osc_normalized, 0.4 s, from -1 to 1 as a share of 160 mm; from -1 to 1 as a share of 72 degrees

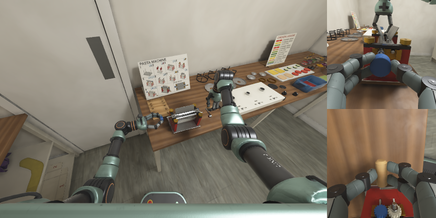R 639 -314 103, 0 -1 -100, -96 -28 0, 11, tips 0 -14 145, 12 14 146, -12 14 147. L 544 21 96, 29 -96 0, -96 -29 0, 21, tips 0 20 145, 12 -17 146, -12 -19 145. Base. Head 0 49. Camera 133 0 671, 65 0 -76, 0 -100 0

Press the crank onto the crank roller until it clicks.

[0.022, 0.002, 0.000, 0.000, 0.000, 0.000, 1.00, 0.000, 0.000, 0.000, 0.000, 0.000, 0.000, 0.000, 0.000, 0.000, 0.003, -0.016, 0.003, -0.007, -0.003, -0.004, 0.90, 0.000, 0.000, 0.000, 0.000, 0.000, 0.000, 0.000, 0.000, 0.000, 0.000, 0.000, 0.000, 0.000, 0.000]
